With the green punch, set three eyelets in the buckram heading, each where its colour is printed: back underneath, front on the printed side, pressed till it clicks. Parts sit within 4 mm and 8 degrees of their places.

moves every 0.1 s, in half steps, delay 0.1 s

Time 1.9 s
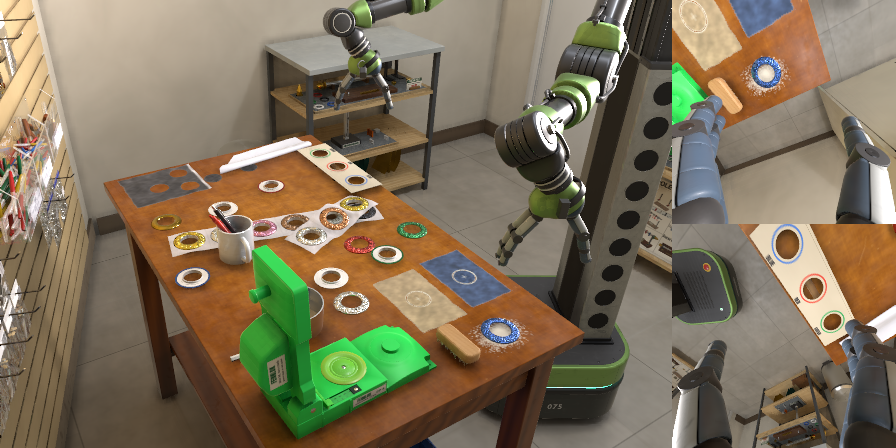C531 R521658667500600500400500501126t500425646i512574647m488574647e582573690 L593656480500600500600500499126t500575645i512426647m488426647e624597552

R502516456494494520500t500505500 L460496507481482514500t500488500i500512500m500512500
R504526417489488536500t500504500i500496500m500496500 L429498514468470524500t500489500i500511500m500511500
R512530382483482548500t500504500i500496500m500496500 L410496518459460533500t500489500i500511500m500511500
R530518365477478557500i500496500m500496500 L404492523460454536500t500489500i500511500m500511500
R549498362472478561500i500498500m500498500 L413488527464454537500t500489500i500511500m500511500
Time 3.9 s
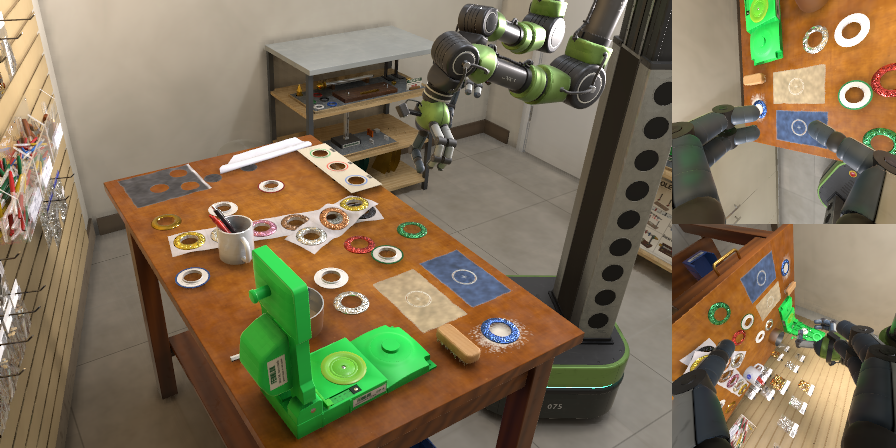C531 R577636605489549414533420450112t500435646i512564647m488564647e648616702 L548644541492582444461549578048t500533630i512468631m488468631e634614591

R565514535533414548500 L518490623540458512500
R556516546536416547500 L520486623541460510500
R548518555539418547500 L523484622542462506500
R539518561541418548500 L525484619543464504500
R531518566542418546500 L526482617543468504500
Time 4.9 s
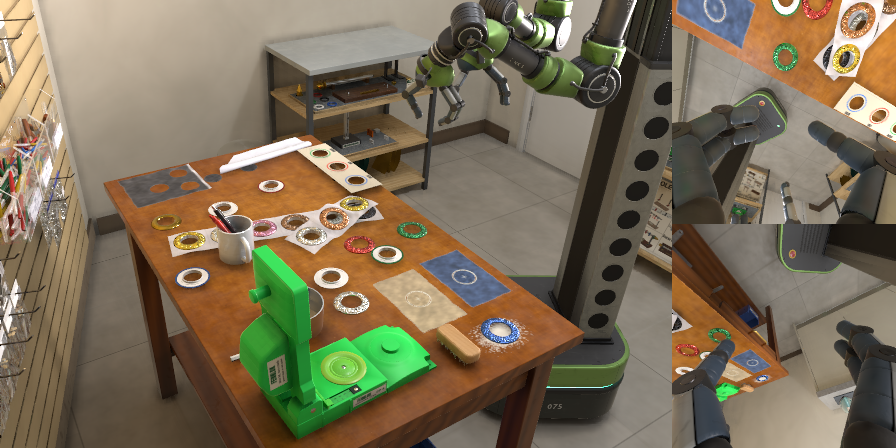C531 R592643631516596477597489523112t500435646i512564647m488564647e655617708 L556639592501600497420502559048t500533629i512468631m488468631e647617599

R491486558538444534500
R496466536523468520500
R499464516
R500478504 L503498499
hold
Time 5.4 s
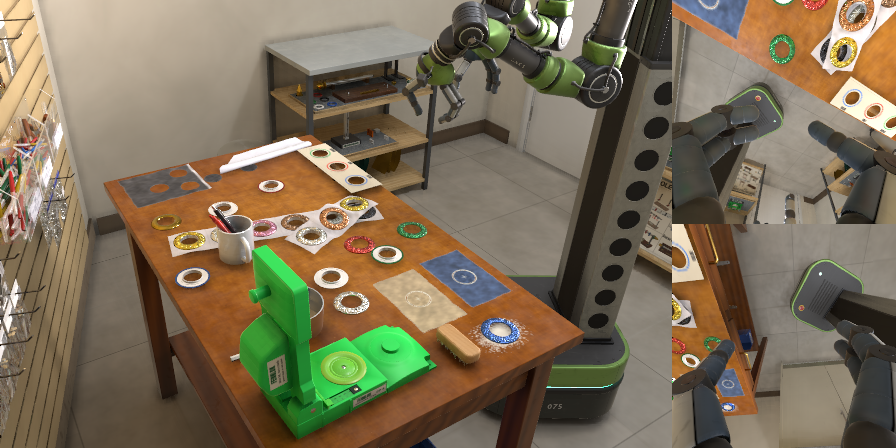C531 R590638641501600501586499551112t500435646i512564647m488564647e657618710 L556638594501600500419501558048t500533629i512468631m488468631e648617600

hold
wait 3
R503498502 L503498502
L505498503
R503498502
L503498502
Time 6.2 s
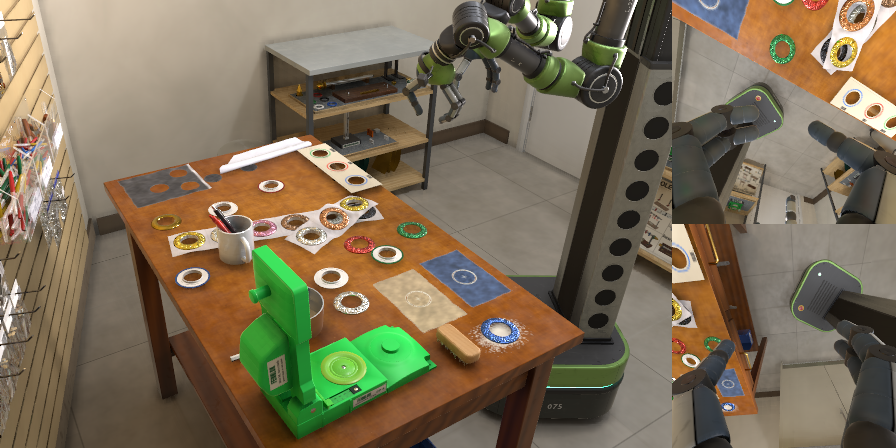C531 R590638641501600501586499551112t500435646i512564647m488564647e656618709 L557638594501600500419501558048t500533629i512468631m488468631e648617600

hold
hold
B501500500
B506498500
B513495500
B521492500
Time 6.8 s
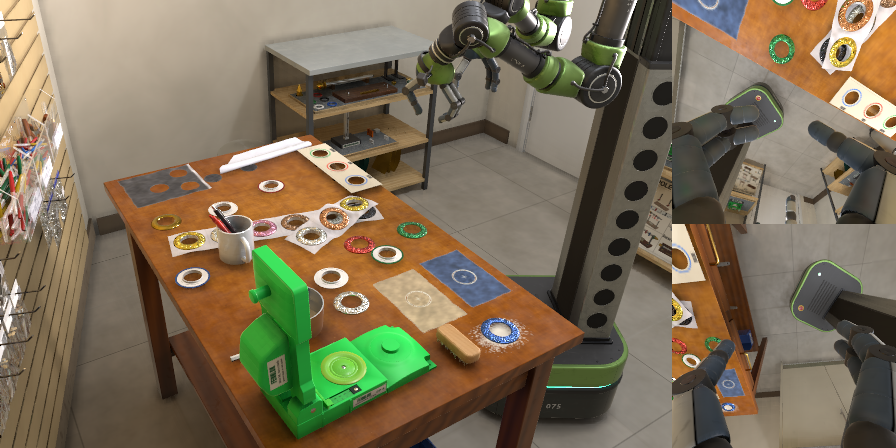C531 R589638642501600501586499551112t500435646i512564647m488564647e655618710 L556638594500600500419501558048t500533629i512468631m488468631e647617600

B528490500
B535488500
B542485500
B547483500
B551482500
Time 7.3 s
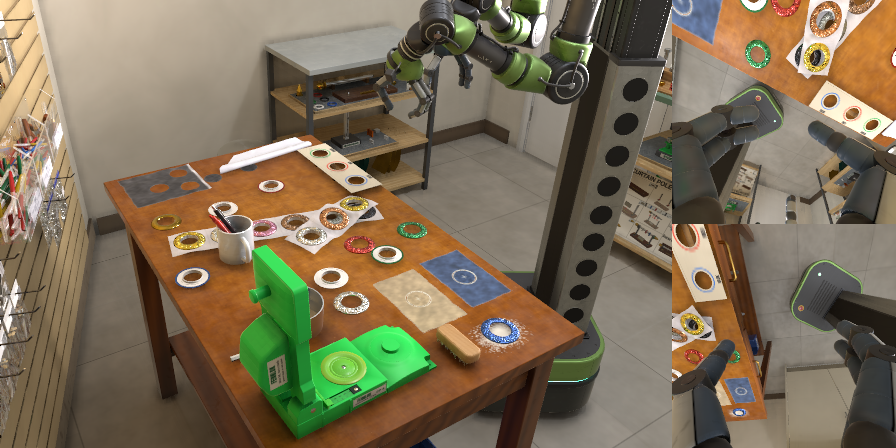C531 R570638649501600501586499551112t500435646i512564647m488564647e639618716 L537638601501600500419501558048t500533629i512468631m488468631e631617606

B554481499
B557479499
B559479500
B560479500
B560479500
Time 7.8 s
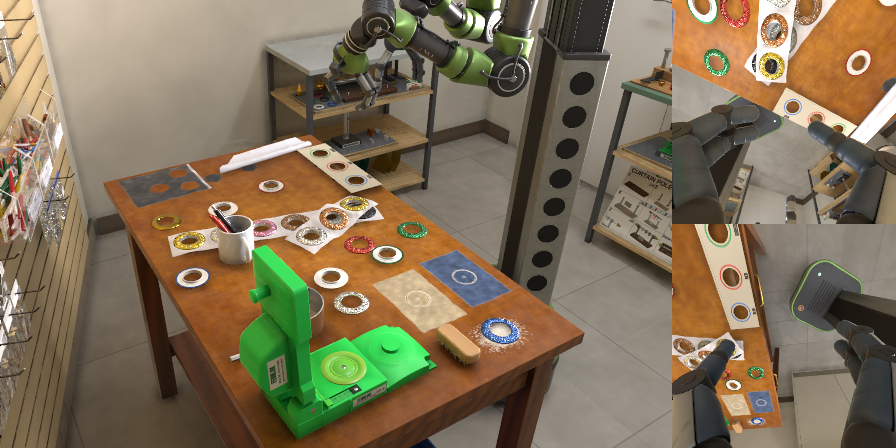C531 R540638660501600501586499551112t500435646i512564647m488564647e609618727 L506638612501600499419501558048t500533629i512468631m488468631e601617617

B558479500
B556480500
B552481500
B548483500
B543485499
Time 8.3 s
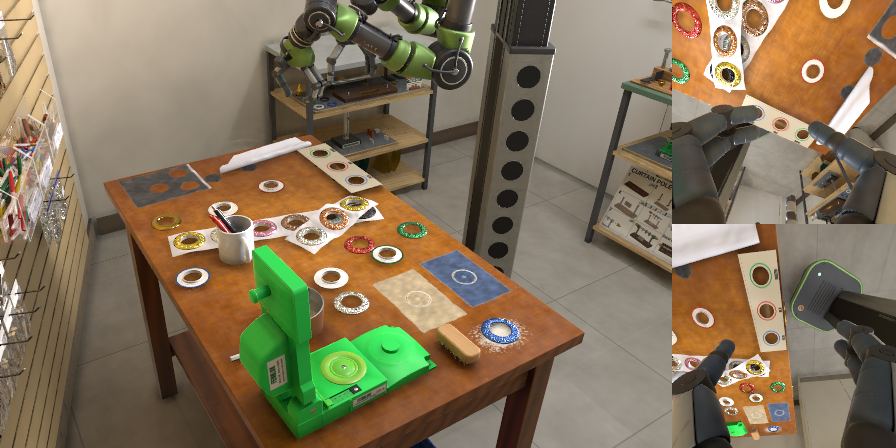C531 R509638672501600501586499551112t500435646i512564647m488564647e578618738 L475638624501600499419501558048t500533629i512468631m488468631e570617628

R506498499 B537487499
B530489500
B523492500
B516495500
B508497500
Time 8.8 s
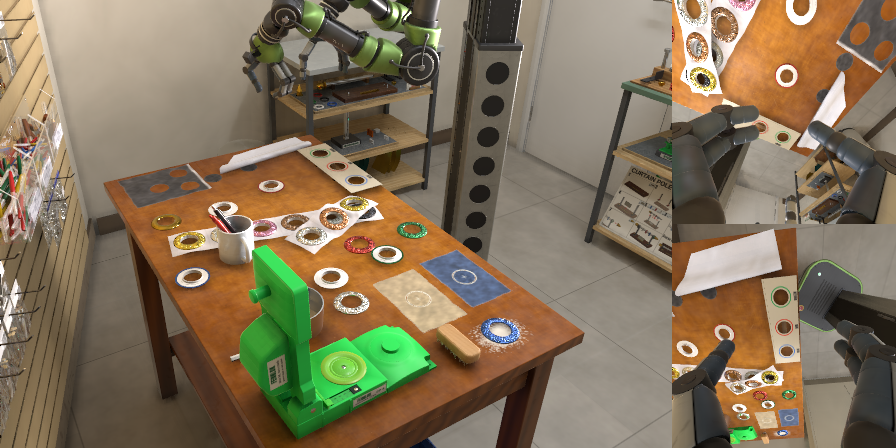C531 R492638678501600500586499551112t500435646i512564647m488564647e560618745 L458638630501600499419501559048t500533629i512468631m488468631e551617635

hold
hold
hold
hold
hold
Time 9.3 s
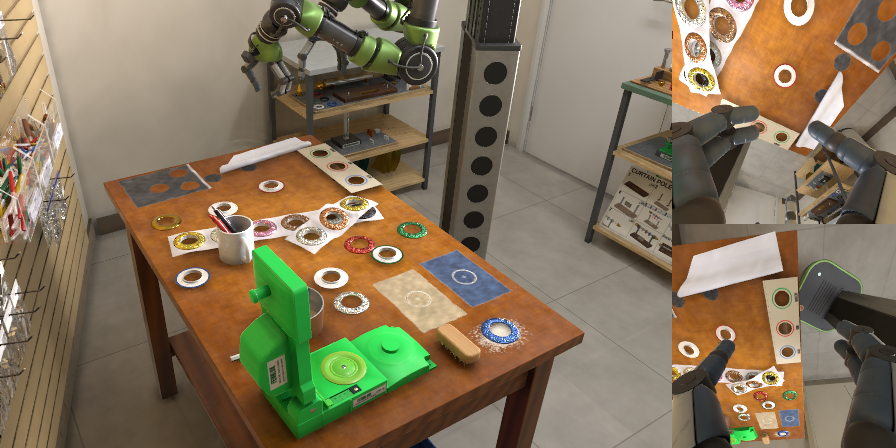C531 R492638678501600501586499551112t500435646i512564647m488564647e558618746 L458638630500600500419501559048t500533629i512468631m488468631e549617636

hold
R502506501e500506500 L502506501e500506500
R504516500e500518500 L504516500e500518500
R506530502e500532500 L506530502e500532500
R503542502e500544500 L504542500e500544500
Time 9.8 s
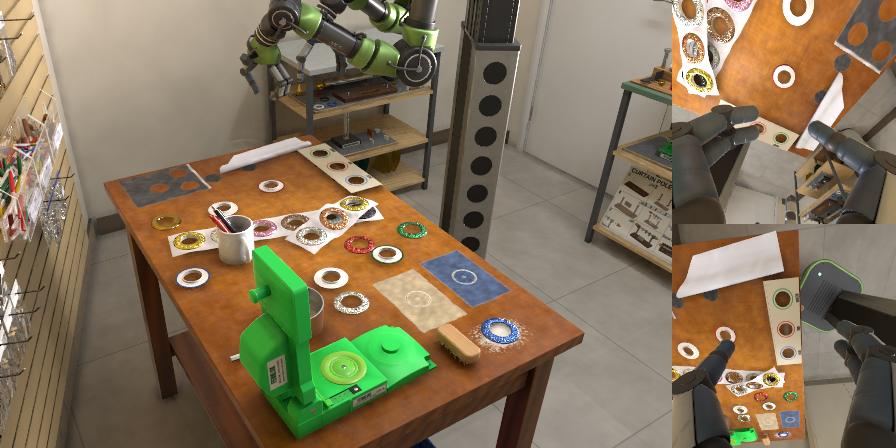C531 R491640678501600501586499551112t500435646i512564647m488564647e557619746 L457640631501600499419501559048t500533629i512468631m488468631e549618636

R502554501e502550501 L502552501e502550501
R502562501e502552504 L502560501e503552499
R502558501e502552501 L502558501e502552501
R502554501e502552501 L502554501e502552501
R502550501e500550500 L502550501e500550500
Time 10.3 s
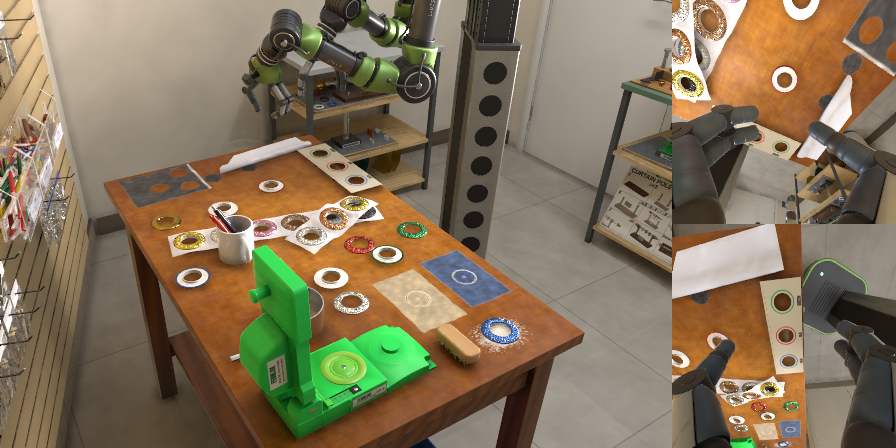C531 R491653678501600501586499551112t500435646i512564647m488564647e558629747 L458653631501600500419501559048t500533629i512468631m488468631e549629636

R502548501e500550500 L502546501e498550499
R502548501e500550500 L502548501e498550499
R502548501e500550500 L502548501e498550499
R502550501e500550500 L502550501e500550500
R502550501e500550500 L502548501e500550500
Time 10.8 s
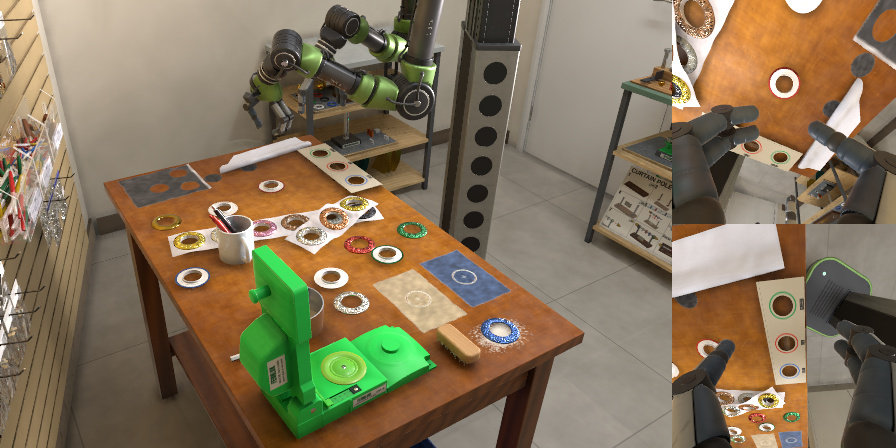C531 R491664678501600501586499551112t500435646i512564647m488564647e558641747 L457664631501600500419501559048t500533629i512468631m488468631e549640636

R503548502e500550500 L502548501e498550499
R503546502e498550499 L502544501e498550499
R502548501e500550500 L502548501e500550500
R502548501e498550499 L502546501e500550500
R502548501e498550499 L502548501e500550500
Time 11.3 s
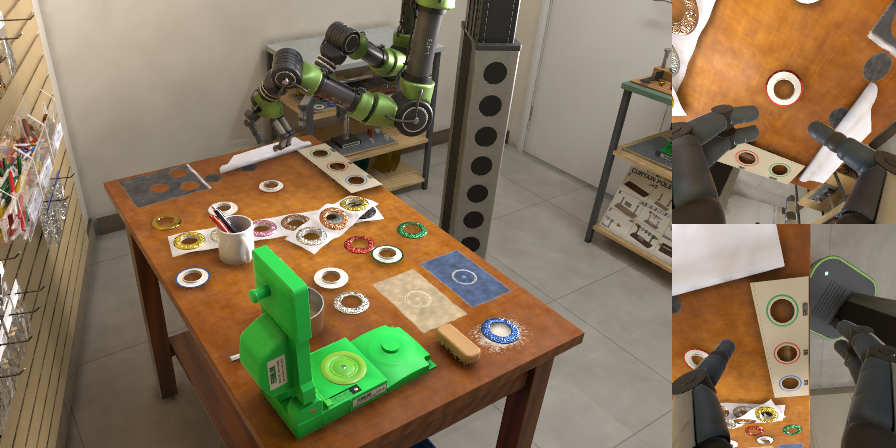C531 R491675678501600501586499551112t500435646i512564647m488564647e558652747 L457675631501600500419501559048t500533629i512468631m488468631e549652636

R502544501e498550499 L502544501e497550501
R502538501e496550495 L502538501e496550500
R502526501e496538495 L502526501e494538498
hold
hold
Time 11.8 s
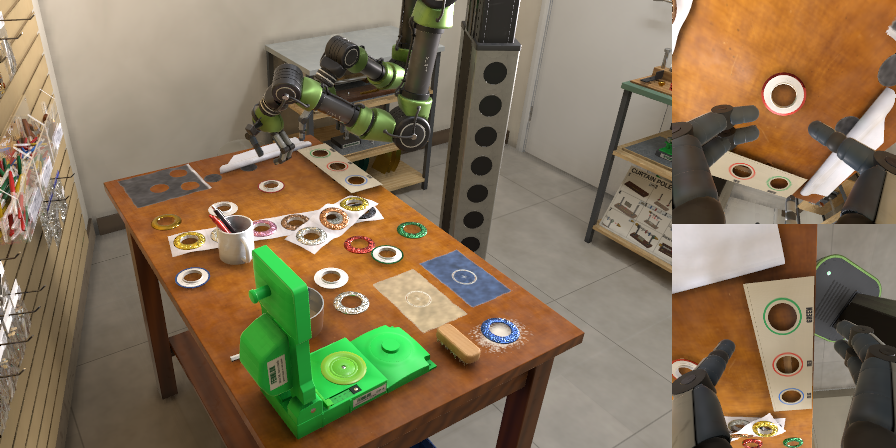C531 R491684678501600501586499551112t500435646i512564647m488564647e558663746 L457684631501600500419501559048t500533629i512468631m488468631e549662636

hold
L504520500
L503542499
L503564499
L503572499
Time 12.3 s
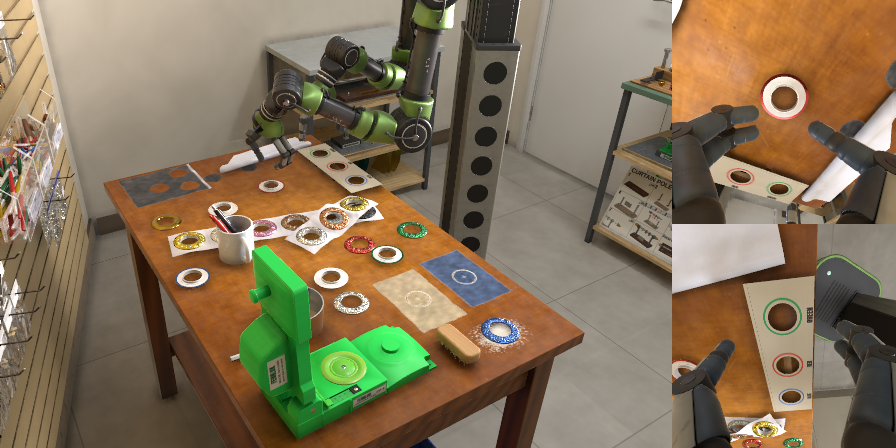C531 R491684678501600501586499551112t500435646i512564647m488564647e557664746 L458689630501600500419501559048t500533629i512468631m488468631e550663636

L503568499
L503556499
L503542499
L502530501
L502516501
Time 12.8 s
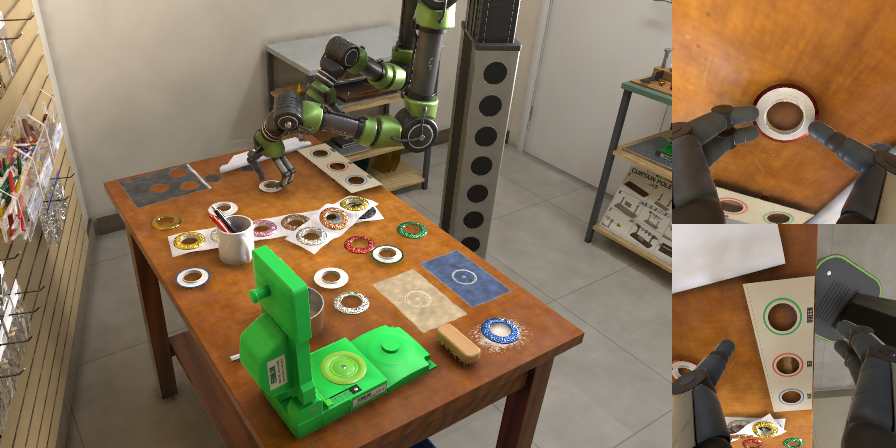C531 R491684678501600501586499551112t500435646i512564647m488564647e557664746 L458702630501600500419501559048t500533629i512468631m488468631e554663637

L502506501500498500500
hold
hold
hold
Lt500492500i500508500m500508500
Lt500499500i500501500m500501500
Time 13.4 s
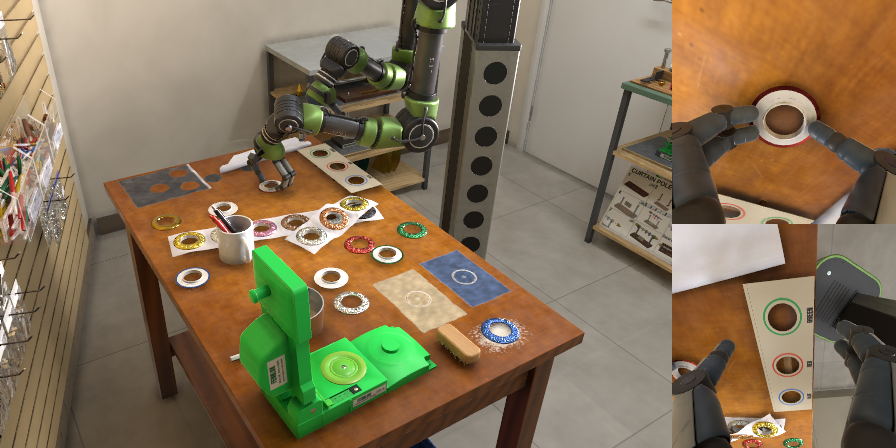C531 R491684678501600501586499551112t500435646i512564647m488564647e557664746 L458703630501600500418501558048t500533629i512468631m488468631e555663637

L502502501t500497499i500503499m500503499
Lt500494498i500504499m500504499
Li500506498m500506498
hold
Lt500496499i500504499m500504499
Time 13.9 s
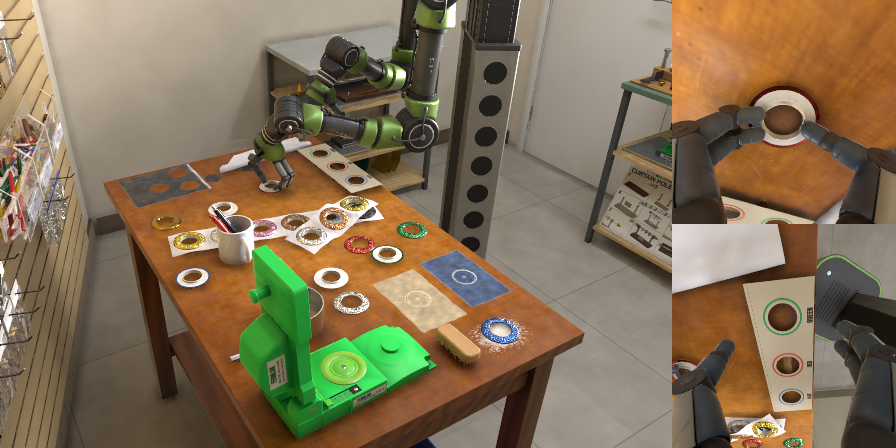C531 R491684678501600501586499551112t500435646i512564647m488564647e557664746 L458704630501600500418501558033t500525628i512474630m488474630e555664637

Lt500497500m500503500
Lt500499500i500502500m500502500
L502500501t500498501i500503500m500503500
Lt500498500i500504499m500504499
Lt500497500
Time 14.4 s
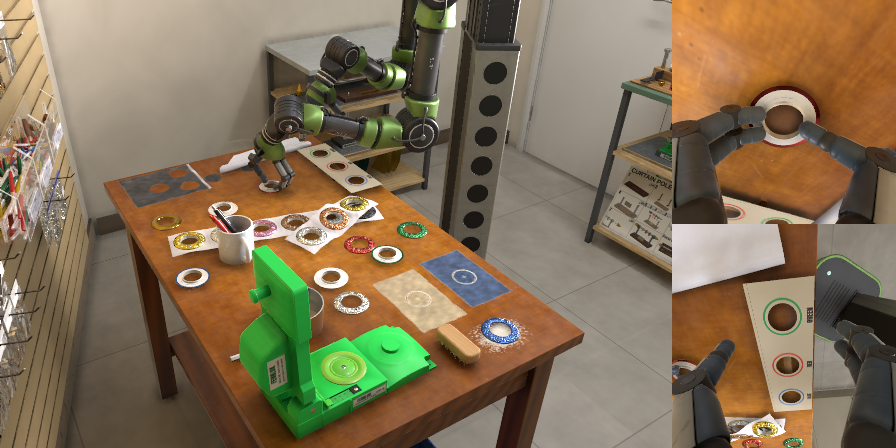C531 R491684678501600501586499551112t500435646i512564647m488564647e557664746 L458703630501600500418501558031t500523628i512475630m488475630e555663637

R503506499 L502498501t500496499i500505499m500505499
R501518498 L502492501
R502528497 L502482501
R502532497 L502472501
R503526499 L505458496
L508444484500496500500
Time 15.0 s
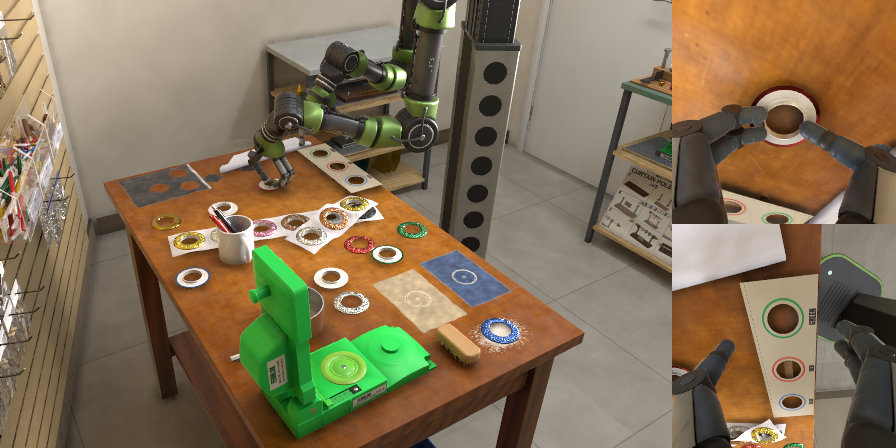C531 R491688678501600501586498551112t500435646i512564647m488564647e558664747 L458701630501600500418501558031t500524629i512476631m488476631e554664637

L518438457500488500500
L532442425500478500500
L543452397500470500500
L549464384498468499500
L550474378498466499500
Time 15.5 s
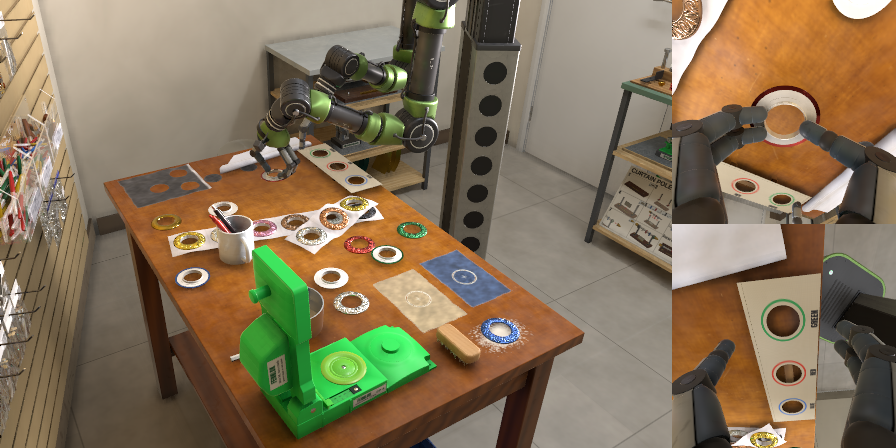C531 R491690678501600501586499551112t500435646i512564647m488564647e559664748 L462689618500600500412500548031t500524629i512476631m488476631e554663637

L551482376498468499500
L551488376498468499500
L552492374498468499500
L552496374498468499500
L552498374498468499500
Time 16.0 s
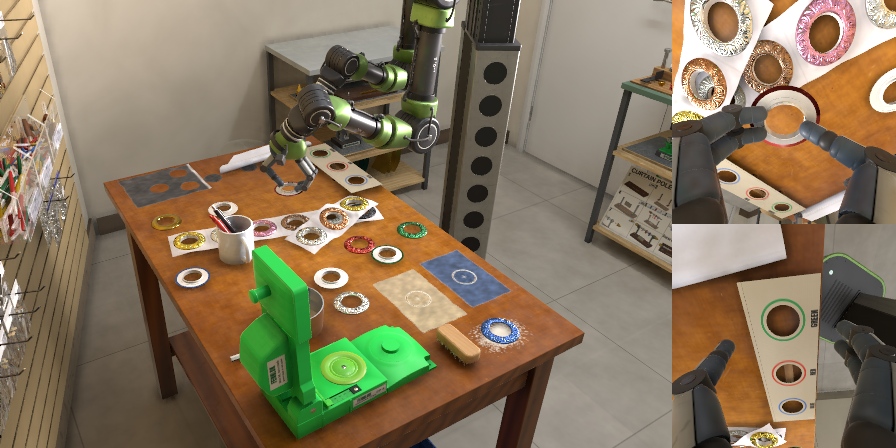C531 R491690678501600501586499551112t500435646i512564647m488564647e559664748 L474685591501600500403500525031t500524629i512476631m488476631e553663634

L552498374498468499500
L552498374498468499500
L551498376498468499500
L551498376498468499500
L551498373497468501500
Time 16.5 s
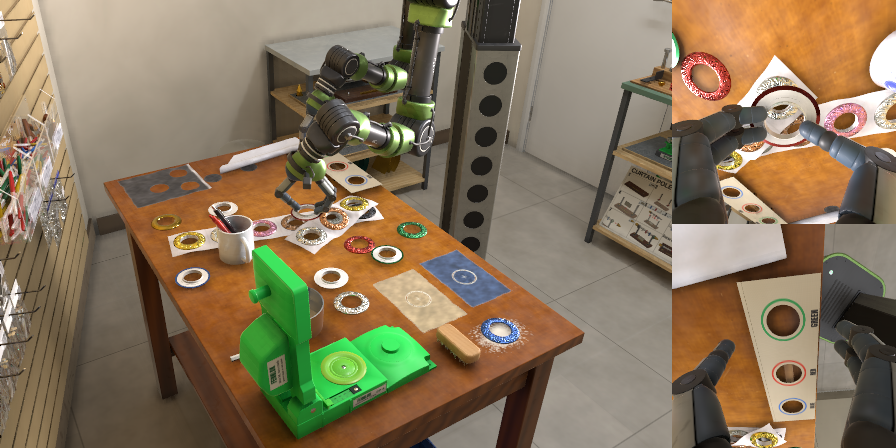C531 R491690678501600501586499551112t500435646i512564647m488564647e559664748 L486685562501600501400501500031t500524629i512476631m488476631e550662626

L552498374497468501500
L551498376498468499500t500494498
L551498376498470499500
R502500501 L551498376498470499500
L551498376498468499500
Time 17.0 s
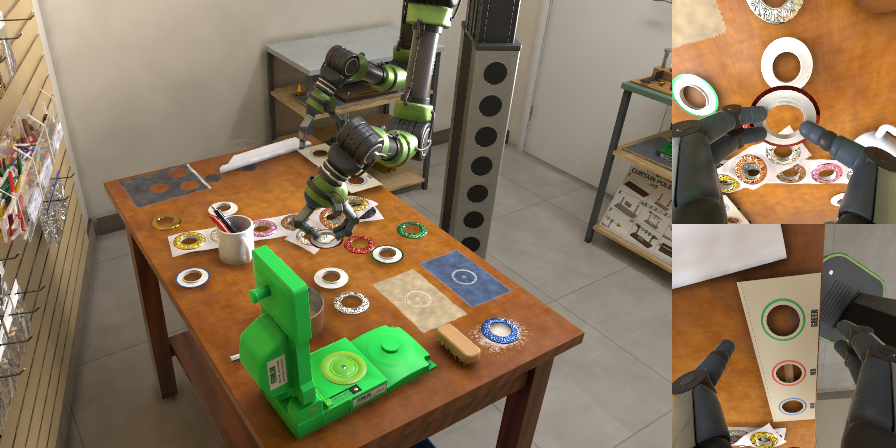C531 R491690678501600501586499551112t500435646i512564647m488564647e559664748 L497685534501600501403501475031t500524629i512476631m488476631e547659612

L551496376498468499500
L551496376497468501500
L553498377497468501500
L553500377497468501500
L551500376498468499500
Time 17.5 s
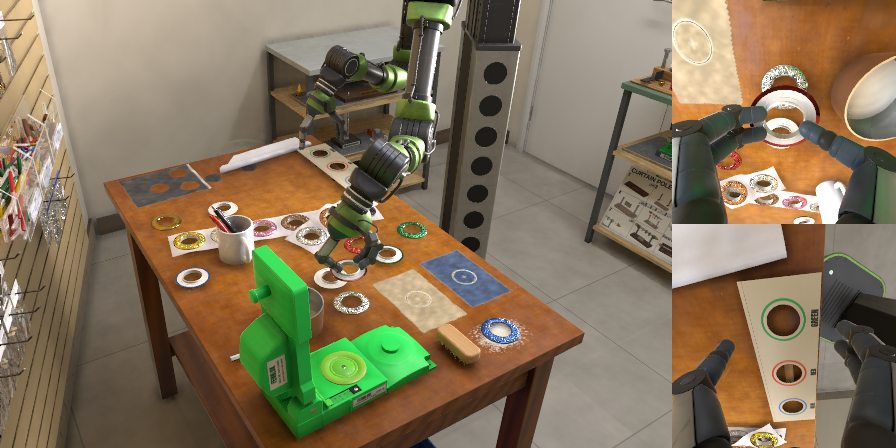C531 R491690677501600501586499551112t500435646i512564647m488564647e559664748 L509685506501600501412501452031t500524629i512476631m488476631e546652594

L551502376498468499500
L551504376497468501500
L550508378496468500500
L544510391496472500500
L536512411498478499500
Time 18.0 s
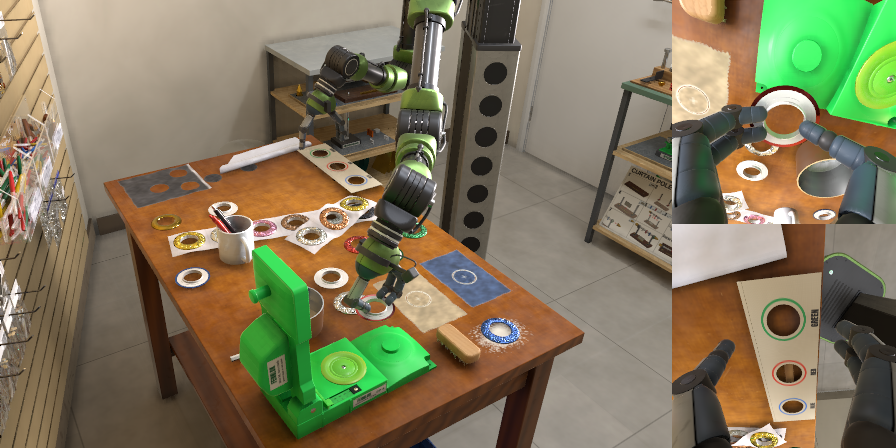C531 R491690677501600501586499551112t500435646i512564647m488564647e559664748 L520686477500600502427501432031t500524629i512476631m488476631e548637574

L525508442497484501500
L513504473497492501500
hold
hold
hold
